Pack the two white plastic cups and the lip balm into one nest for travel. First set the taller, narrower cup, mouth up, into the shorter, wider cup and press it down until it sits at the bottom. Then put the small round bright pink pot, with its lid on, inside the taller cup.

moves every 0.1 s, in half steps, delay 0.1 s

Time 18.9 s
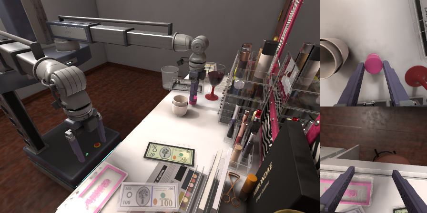C534 R449602343500600500547500588080e429541358 L543603423500600500547500588039e520541434

R500436500e500452500 L499436501e500452500
R499436501e500452500 L500436500e500452500
R499436501e500452500 L500436500e500452500
R499438501e500452500 L499438501e500452500
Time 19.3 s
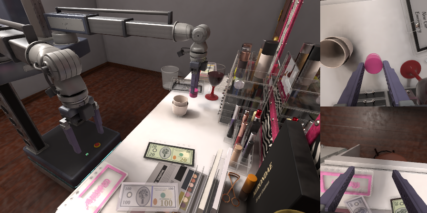C534 R449592343500600500547500588080e428531358 L543592423500600500547500588039e520531434

R500448500e500454500 L499448501e500454500
R499464501e500466500 L499464501e500466500
hold
hold
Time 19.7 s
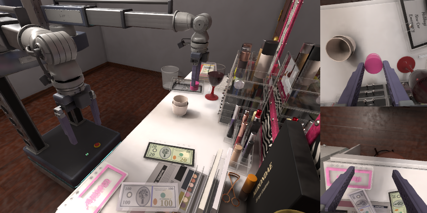C534 R448584343500600500547500588080e428521358 L543584423500600500547500588039e520521434

R500500500
hold
hold
L481496485
L461496465
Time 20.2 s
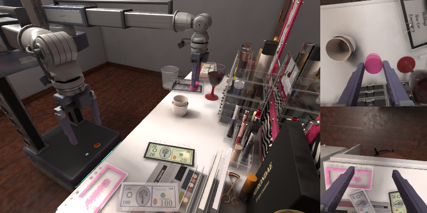C534 R449584343500600500547500588080e428522358 L543584423500600500547500588039e520522434

L437496445
L427496435
L432496440
L448498456
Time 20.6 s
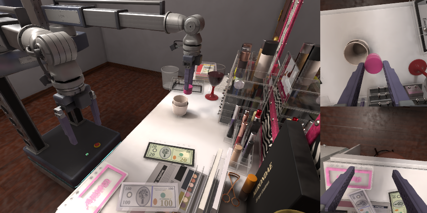C534 R449584343500600500547500588080e428522358 L532584413500600500547500588039e510522426

L471498475
L489498492
hold
hold
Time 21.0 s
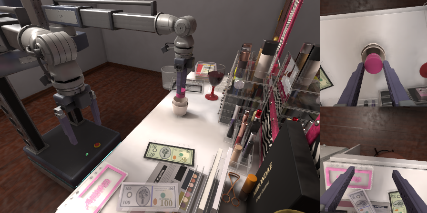C534 R449584343500600500547500588080e429522358 L525584407500600500547500588039e504522421

hold
R499508501e500510500 L499508501e501510501
R499524501e500528500 L499524501e501528501
R499540501e500540500 L500540500e500540500
R500544500e500546500 L500544500e500546500
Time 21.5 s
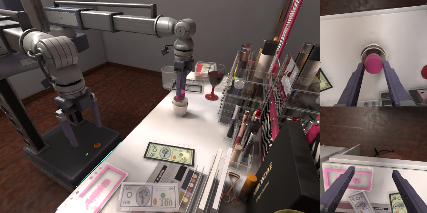C534 R448588343500600500547500588080e428524358 L525588407500600500547500588039e504524421

R500538500e500540500 L499538501e500540500
R499522501e500524500 L499520501e499524501
hold
R499496501
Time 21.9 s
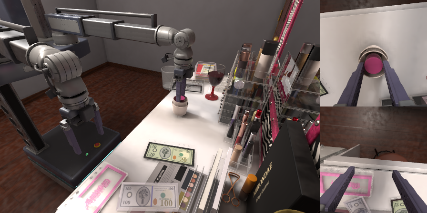C534 R448595343500600500547500588080e428532358 L525595407500600500547500588039e504532421

hold
hold
hold
L499498501500500500521
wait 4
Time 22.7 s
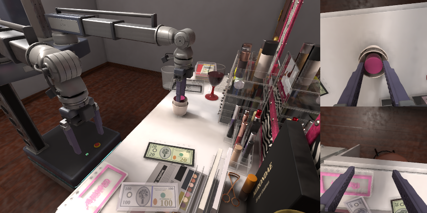C534 R449594343500600500547500588080e428531358 L525594407500600500547500588041e504531421

hold
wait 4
R499496501 L499496501
R499486501e500488500 L499486501e500488500
R499470501e500472500 L500470500e500472500
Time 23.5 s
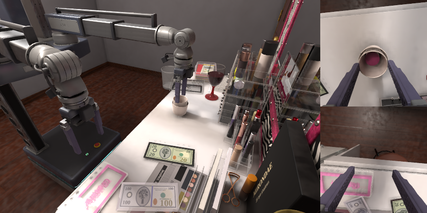C534 R448594343500600500547500588080e428531358 L525594407500600500547500588060e504531421

R499452501e500460500 L500452500e500460500
R499440501e500452500 L499440501e500452500
R500436500e500452500 L499434501e499452501
R500438500e500452500 L499438501e499452501
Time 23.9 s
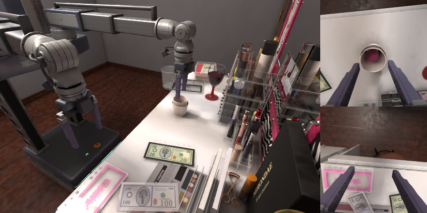C534 R448587343500600500547500588080e428524358 L525587407500600500547500588060e504524421

R499436501e500452500 L499436501e500452500
R499436501e499452501 L499436501e500452500
R499444501e500454500 L499444501e500454500
R499458501e500462500 L500458500e500462500
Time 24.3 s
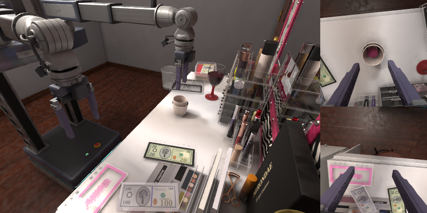C534 R448577343500600500547500588080e428514358 L525577407500600500547500588060e504514421

R499478501
hold
hold
hold
